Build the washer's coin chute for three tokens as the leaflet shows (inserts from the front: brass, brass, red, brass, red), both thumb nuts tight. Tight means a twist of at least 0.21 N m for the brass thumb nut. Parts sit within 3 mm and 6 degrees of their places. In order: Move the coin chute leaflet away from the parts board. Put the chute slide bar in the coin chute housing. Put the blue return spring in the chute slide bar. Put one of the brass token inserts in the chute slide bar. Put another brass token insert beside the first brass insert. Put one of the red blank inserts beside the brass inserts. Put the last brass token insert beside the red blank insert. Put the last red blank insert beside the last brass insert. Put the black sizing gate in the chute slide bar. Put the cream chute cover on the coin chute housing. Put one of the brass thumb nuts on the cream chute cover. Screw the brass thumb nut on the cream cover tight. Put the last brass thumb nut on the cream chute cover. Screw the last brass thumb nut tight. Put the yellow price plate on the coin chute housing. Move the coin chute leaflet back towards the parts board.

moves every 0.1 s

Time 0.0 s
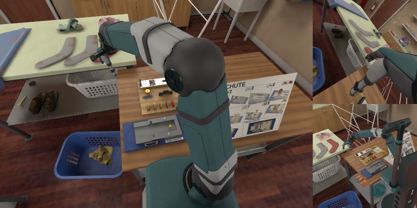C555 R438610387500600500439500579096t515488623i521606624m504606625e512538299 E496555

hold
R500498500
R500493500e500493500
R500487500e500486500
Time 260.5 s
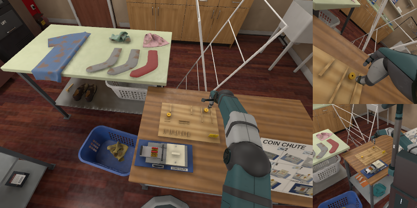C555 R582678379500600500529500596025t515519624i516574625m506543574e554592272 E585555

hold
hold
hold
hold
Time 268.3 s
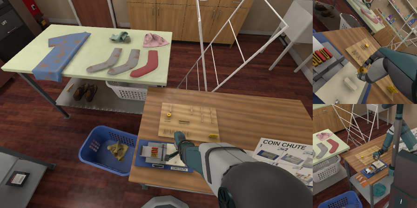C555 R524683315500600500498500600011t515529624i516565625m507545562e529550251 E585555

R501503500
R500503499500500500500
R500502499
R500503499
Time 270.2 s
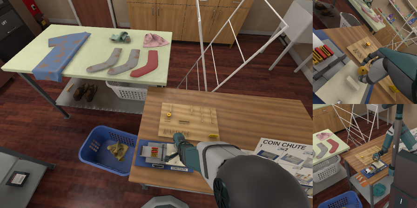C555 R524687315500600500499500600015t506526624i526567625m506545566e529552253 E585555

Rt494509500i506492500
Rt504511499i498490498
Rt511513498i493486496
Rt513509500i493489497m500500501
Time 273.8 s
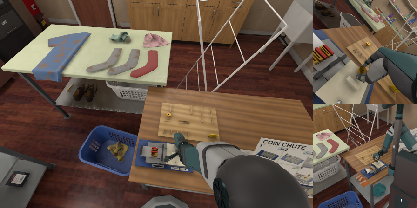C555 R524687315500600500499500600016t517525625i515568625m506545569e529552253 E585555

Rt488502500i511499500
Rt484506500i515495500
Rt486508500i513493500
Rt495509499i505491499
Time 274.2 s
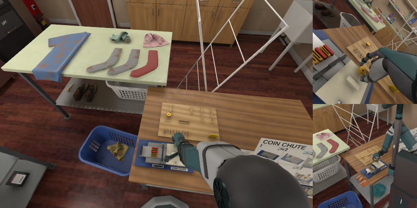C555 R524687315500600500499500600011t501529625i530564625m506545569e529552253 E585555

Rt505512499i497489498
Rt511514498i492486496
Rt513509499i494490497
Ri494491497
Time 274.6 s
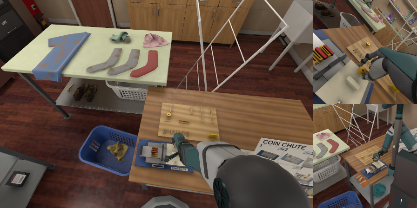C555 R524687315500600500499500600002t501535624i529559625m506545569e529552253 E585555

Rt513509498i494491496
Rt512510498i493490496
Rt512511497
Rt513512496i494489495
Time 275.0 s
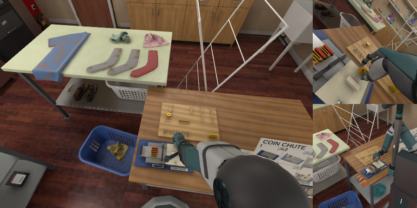C555 R524687315500600500499500600007t506531625i524561625m506545569e529552253 E585555

Rt513513495i494489495
Rt512514495i494488495
Rt510515495
Rt504500500i497501500
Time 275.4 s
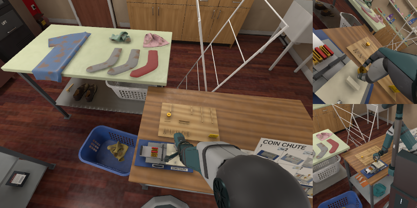C555 R524687315500600500499500600011t515529624i516564625m506545569e529552253 E585555

Rt502497500i499504500
Rt501496500i499505500
Rt498497500i502503500
Rt491500500i509501500
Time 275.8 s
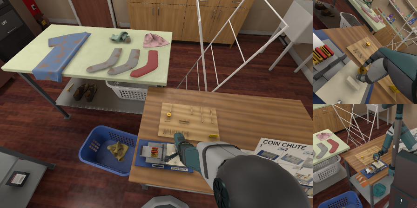C555 R524687315500600500499500600017t516525624i515569625m507545569e529552253 E585555

Rt485504500i514496500
Rt485508500i515493500
Rt491509500i508492500
Rt501511499i500490498
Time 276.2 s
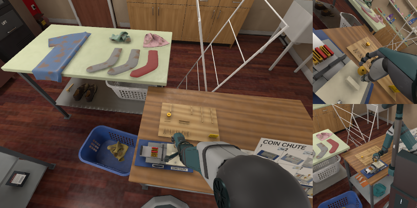C555 R524687315500600500499500600008t499531625i532563625m506545569e529552253 E585555

Rt509513498i493487496
Rt511513498i492487496
Rt512508499i494491497
hold
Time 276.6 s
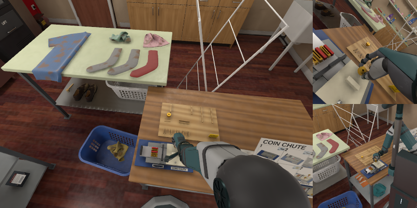C555 R524687315500600500499500600002t502535624i528559625m506545569e529552253 E585555

Rt513508498i495491496
Rt513510497i494491496
Rt514511496i493490495
Rt514512496i493490496
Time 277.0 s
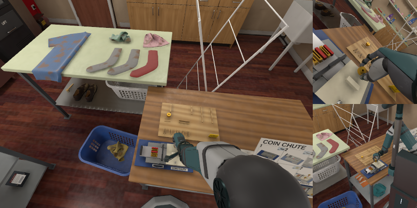C555 R524687315500600500499500600007t506531624i524562625m506545569e529552253 E585555

Rt513513496i494488496
Rt511515495
Rt510516495
Rt504499500i499502500
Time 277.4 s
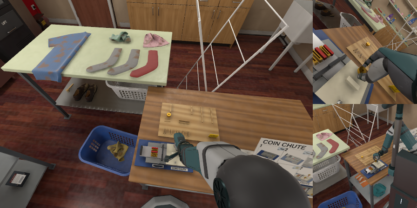C555 R524687315500600500499500600011t514528625i516564625m506545569e529552253 E585555

Rt503496500i499505500
Rt500496499
Rt494498499i506502499
Rt487502500i512498500
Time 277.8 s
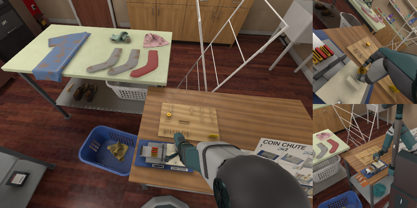C555 R524687315500600500499500600017t516525624i515569625m506545569e529552253 E585555

Rt484507500i515494500
Rt488509500i511492500
Rt497510500i503491499
Rt506512499i495488497
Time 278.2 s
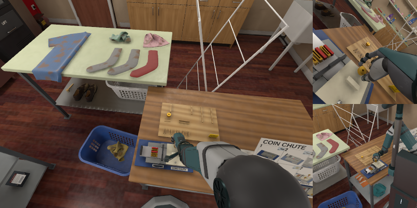C555 R524687315500600500499500600005t500533624i531561625m506545569e529552253 E585555

Rt511514498i492486496
R500500500t513509499i494490497
hold
Rt512509498i494491496
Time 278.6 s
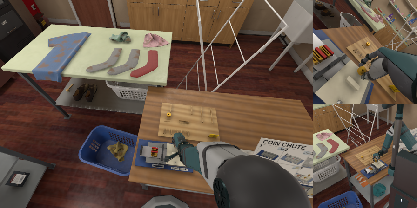C555 R524687315500600500499500600003t502534625i529559625m506545569e529552253 E585555

Rt513510497i493490495
Rt514511496i493490495
Rt514512496i493489495
Rt513513496i494488496
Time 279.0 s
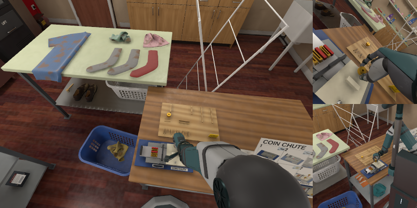C555 R524687315500600500499500600009t508530624i522563625m506545569e529552253 E585555

Rt512515495i495487495
Ri498486496
Rt505500500i498501500
Rt504498500i499504500
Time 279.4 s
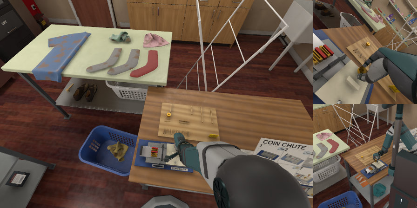C555 R524687315500600500499500600013t514527625i515565625m506545569e529552253 E585555

Rt503497499i499504499
Rt497498499i503503499
Rt489500500i510500500
Rt484505500i515495500
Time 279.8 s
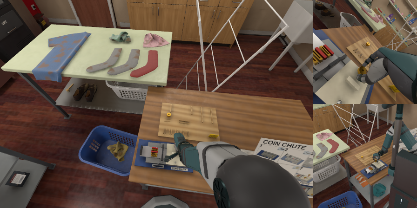C555 R524687315500600500499500600017t513525624i519569625m506545569e529552253 E585555

Rt485508500i514492500
Rt493509500i506491500
Rt503511499i498489498
Rt510514498i493487496
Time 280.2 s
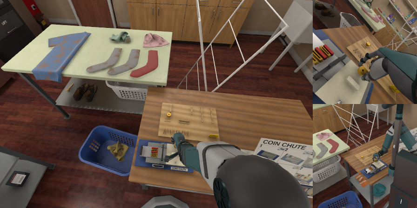C555 R524687315500600500499500600004t500534624i531559625m506545569e529552253 E585555

Rt513510499i493489497
hold
Rt512509498i493490496
Rt512510497i493490495
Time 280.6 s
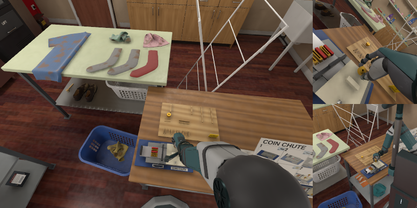C555 R524687315500600500499500600005t503533625i528560625m506545569e529552253 E585555

Rt513511497i493490495
Rt513513496i493489495
Rt513514495i494488495
Rt512515495i495487495
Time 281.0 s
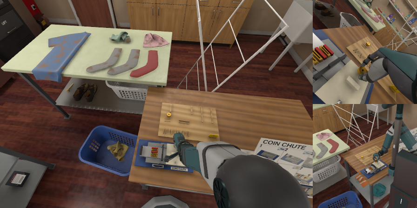C555 R524687315500600500499500600010t510529625i520564625m506545569e529552253 E585555

hold
Rt504501500i497501500
Rt502498499i498503500
Rt502496499i499505500
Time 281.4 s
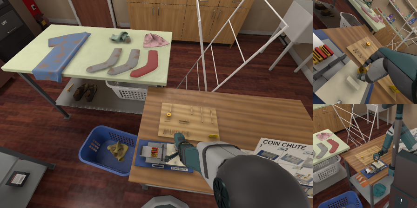C555 R524687315500600500499500600014t516527625i515566625m506545569e529552254 E585555

Rt499497500i501503500
Rt492499500i507501500
Rt486503500i513497500
Rt484508500i515493500
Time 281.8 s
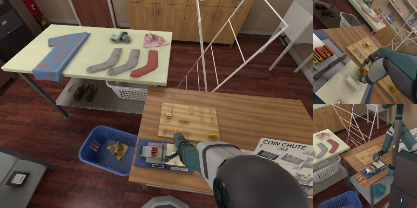C555 R524687315500600500499500600017t509525624i522568625m506545569e529552253 E585555

Rt490509500i510492500
Rt499511500i501490499
Rt508513499i494487497
Rt511514498i492486496
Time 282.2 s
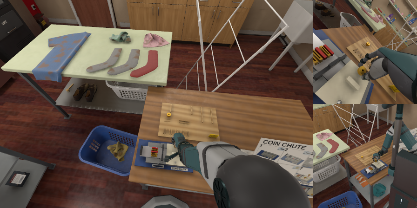C555 R524687315500600500499500600002t501535625i530558625m506545569e529552254 E585555

Rt512508499i494491497
Ri494491496
Rt513508498
Rt513510497i494491495
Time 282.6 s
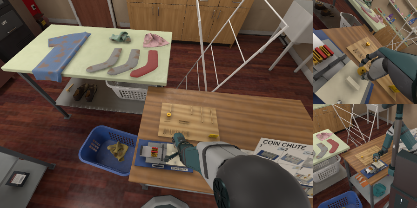C555 R524687315500600500499500600005t504533625i527560625m506545569e529552253 E585555

Rt513511496i493490495
Rt513512496i493490495
Rt512513495i494488495
Rt511515495i496487496
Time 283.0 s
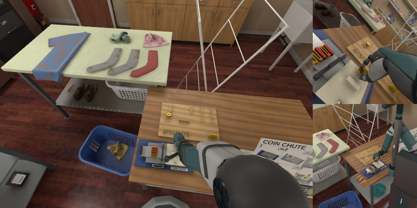C555 R524687315500600500499500600010t511529625i518564625m506545569e529552253 E585555

hold
Rt504499500i499502500
Rt502496500i500505500
Rt501496500
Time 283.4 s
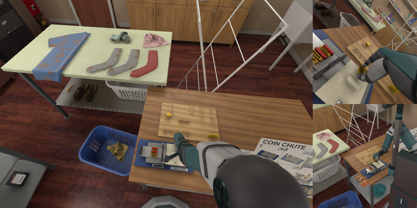C555 R524687315500600500499500600014t516527624i515566625m507545569e529552254 E585555

R500500500t495498500i504503500
Rt488501500i511499500
Rt484506500i515494500
Rt486508500i513493500
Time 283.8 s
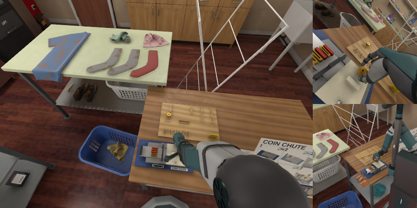C555 R524687315500600500499500600015t506526625i526567625m506545569e529552254 E585555

Rt495509499i505491499
Rt505512499i497489498
Rt511514498i492486496
Rt512509499i493490497
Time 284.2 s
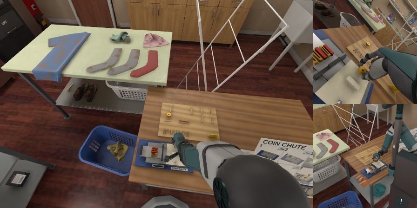C555 R524687315500600500499500600002t501535624i529558625m506545569e529552254 E585555

Rt512509499
Rt512509498i494491496
Rt513510498i494491496
Rt513511496i493490495
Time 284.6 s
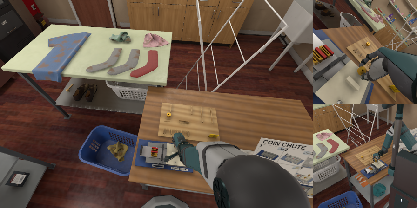C555 R524687315500600500499500600006t504532625i526561625m506545569e529552254 E585555

Rt514512496i494490495
Rt513513495i494489495
Rt512515495
Rt511516495i497487496
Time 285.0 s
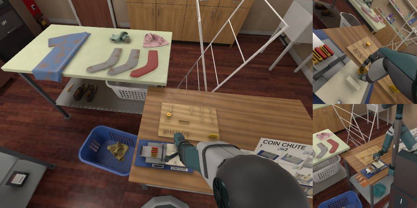C555 R524687315500600500499500600011t512528624i518564625m506545569e529553254 E585555

Rt505501499i497501500
Rt504498499i498503500
Rt502497500i499505500
Rt498497500i502503500
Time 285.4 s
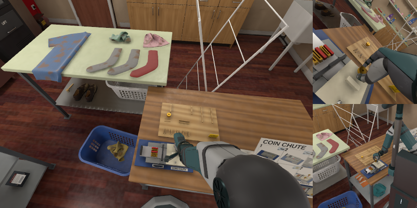C555 R524687315500600500499500600015t517526624i515568625m506545569e529553254 E585555

Rt491500500i509501500
Rt485504500i514496500
Rt484508500i514493500
Rt491509500i508492500
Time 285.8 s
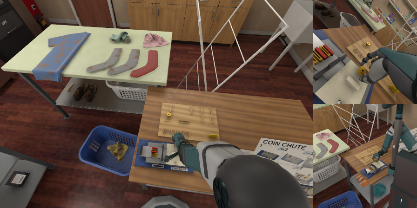C555 R524687315500600500499500600012t502528624i529566625m506545569e529552254 E585555

Rt501511499i500490498
Rt509513499i494487497
Rt511514498i492486496
Rt513509499i494490497
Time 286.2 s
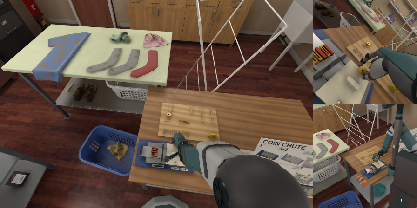C555 R524687315500600500499500600003t501534624i529559625m506545569e529552254 E585555

Ri494490496
Rt513509498i494491496
Rt513510497i493490495
Rt514511496i493490495
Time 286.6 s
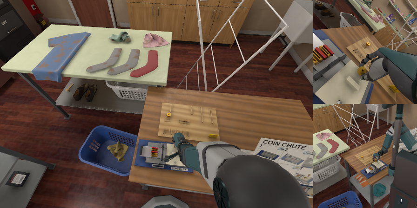C555 R524687315500600500499500600006t504532625i526560625m506545569e529552254 E585555

Rt514513496i493489495
Rt513514495i494488495
Rt512516495i496487496
hold
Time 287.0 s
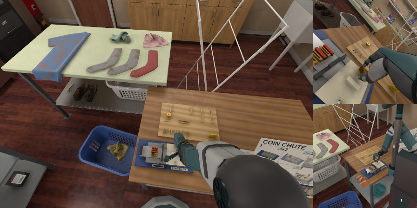C555 R524687315500600500499500600012t512528624i516565625m506545569e529553254 E585555

Rt505499500i499502500
Rt502496500i500504500
Rt500496500
Rt494498500i506502500
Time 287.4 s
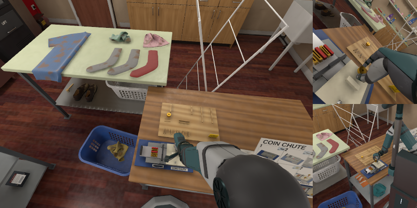C555 R524687315500600500499500600017t517525625i515568625m507545569e529553254 E585555

Rt487503500i512498500
Rt483507500i515494500
Rt488509499i511492499
Rt497510499i503491499
